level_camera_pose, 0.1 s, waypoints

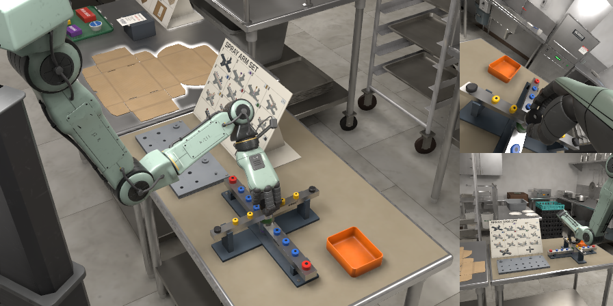R 50 1147 1220, 1 100 0, 38 0 -93, 29, tips 19 31 148, 31 79 150, 8 78 149, -13 52 68. Base. Camera 1265, -3 62 78, 100 4 0
R513787555501600500538500407029t500500500i500500500m500500500r500500500 B500500500

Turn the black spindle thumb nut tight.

R513787555501600499548499412031t500499500i500501500m500501500r500499500
